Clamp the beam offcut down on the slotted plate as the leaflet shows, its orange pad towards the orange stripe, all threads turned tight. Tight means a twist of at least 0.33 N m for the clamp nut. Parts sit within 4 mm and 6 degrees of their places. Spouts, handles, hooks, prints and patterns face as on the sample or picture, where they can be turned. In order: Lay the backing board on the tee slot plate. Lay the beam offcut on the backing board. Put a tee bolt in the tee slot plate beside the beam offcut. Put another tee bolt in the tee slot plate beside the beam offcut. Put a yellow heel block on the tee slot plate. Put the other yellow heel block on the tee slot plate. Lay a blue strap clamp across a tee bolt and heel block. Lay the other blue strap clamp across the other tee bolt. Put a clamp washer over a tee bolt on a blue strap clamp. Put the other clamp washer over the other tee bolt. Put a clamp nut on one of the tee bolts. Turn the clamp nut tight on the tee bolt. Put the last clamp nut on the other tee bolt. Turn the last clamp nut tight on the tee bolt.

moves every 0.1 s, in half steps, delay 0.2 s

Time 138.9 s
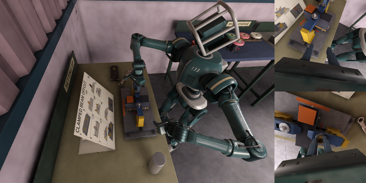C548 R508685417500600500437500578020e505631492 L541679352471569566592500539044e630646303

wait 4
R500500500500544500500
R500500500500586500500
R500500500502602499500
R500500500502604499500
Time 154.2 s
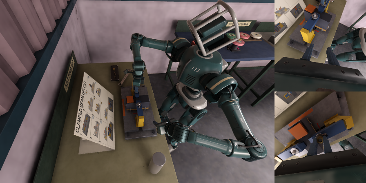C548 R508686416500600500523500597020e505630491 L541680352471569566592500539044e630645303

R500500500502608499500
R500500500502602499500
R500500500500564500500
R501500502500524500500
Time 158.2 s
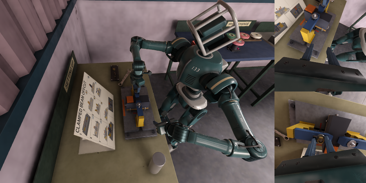C548 R508686416500600500562500422030e505636492 L541680352471569566592500539044e630645303

hold
hold
R500500500500500500471
hold
hold
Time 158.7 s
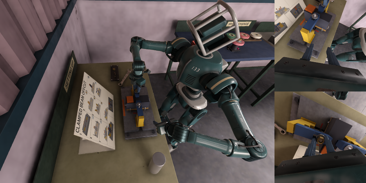C548 R508686416500600500570500429030e505636492 L541680352471569566592500539044e630645303

hold
R500500500500508500500
R500500500500546500500
R500500500500586500500
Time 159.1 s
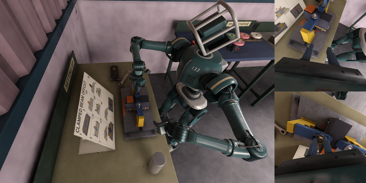C548 R508686416500600500570500429020e505636492 L541680352471569566592500539044e630645303

R500500500500604500500e501490502
R498500501500608500500
R499500503500610500500
R499500503503608501500
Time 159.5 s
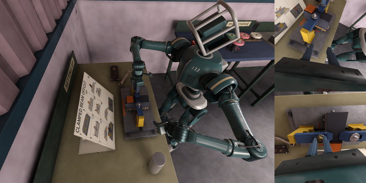C548 R508686416500600499525499403020e505636492 L541680352471569566592500539044e630645303

R498500501503608501500
R500500500501608502500
R500500500500610500500
R498500501500610500500
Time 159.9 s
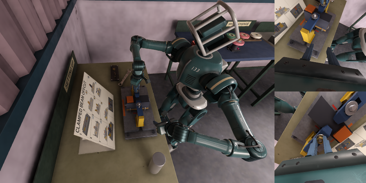C548 R508686417500600500448500415020e505635492 L541679352471569566592500539044e630646303

R498500501502608499500e501488502
R501500502502608499500
R501500502502610499500
R501500502502610499500
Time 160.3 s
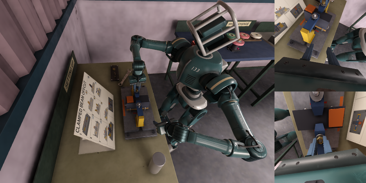C548 R508686417500600499402500479020e505634492 L541680352471569566592500539044e630646303

R501500502502608499500
R503500501502608499500
R503500501502608499500
R503500501501608497500
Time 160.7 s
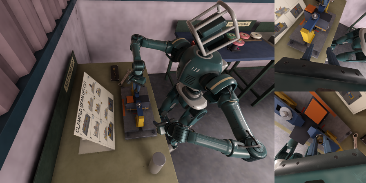C548 R508686417499600499412500547020e505632492 L541680352471569566592500539044e630646303

R503500501501608497500
R503500501501610497500e502486499
R503500501501610497500
R503500501500608496500
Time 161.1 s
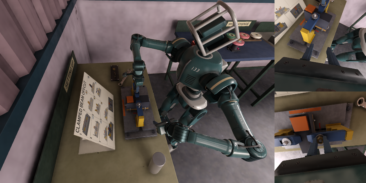C548 R508686417499600500482500598020e505632492 L541680352471569566592500539044e630646303

R503500501500608496500
R503500501501610497500
R502500499501608497500
R502500499501600497500
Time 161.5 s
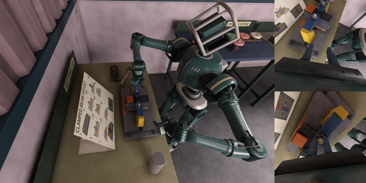C548 R508686417499600500550501586020e505629493 L541680352471569566592500539044e630646303

R500500500499564498500
R500500500499524498500
hold
hold
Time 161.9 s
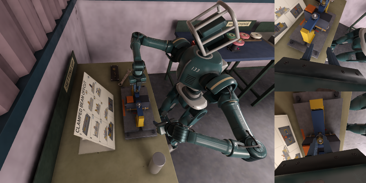C548 R508686417499600500596501527020e505628492 L541680352471569566592500539044e630646303

R502500499499500498510
hold
hold
hold
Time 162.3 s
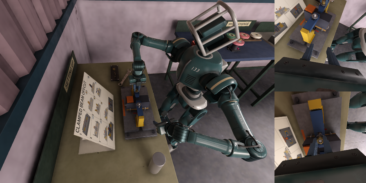C548 R508686417500600500597500525020e505628492 L541680352471569566592500539044e630646303

R500500500500492500500
R500500500500456500500
R500500500500416500500
R498500501500396500500
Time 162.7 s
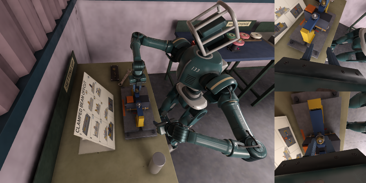C548 R508686417500600500596500527030e505628492 L541680352471569566592500539044e630646303

R498500501498392501500e500502500
R500500500498390501500
R500498500498390501500
R500500500500392500500
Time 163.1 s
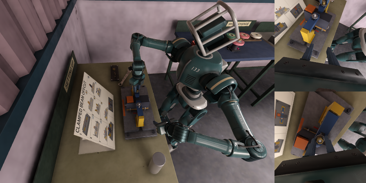C548 R508687417500600500557500582030e505630492 L541680352471569566592500539044e630646303

R500500500500392500500
R500500500498390501500
R500500500498390501500e500500500
R500500500500392500500
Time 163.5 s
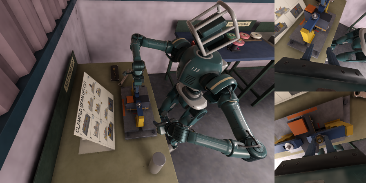C548 R508686417500600500480500598030e505632492 L541680352471569566592500539044e630646303

R499500498500392500500
R499502498500392500500
R500500500498392501500
R500500500498392501500
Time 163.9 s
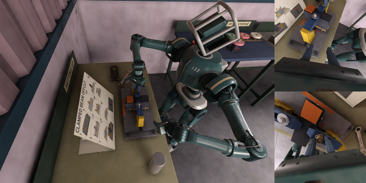C548 R508686417500600500421500561030e505632492 L541679352471569566592500539044e630646303

R500500500500390500500
R500500500500390500500e500500500
R500500500500392500500
R500500500500392500500
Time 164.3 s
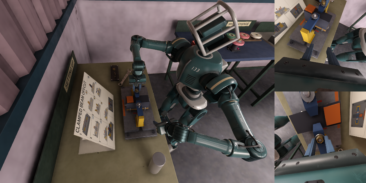C548 R508686417499600500401499486030e505634492 L541680353471569566592500539044e630646303

R500500500499392498500
R499500498497392499500
R500500500498390501500
R500500500500390500500e500498500
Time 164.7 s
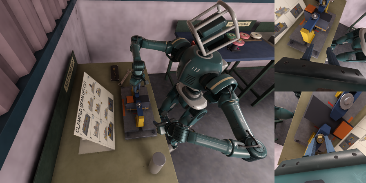C548 R508686417500600500442500419030e505635492 L541680352471569566592500539044e630646303

R500500500500392500500
R499500498500392500500
R500500500500398500500
R500500500498436501500
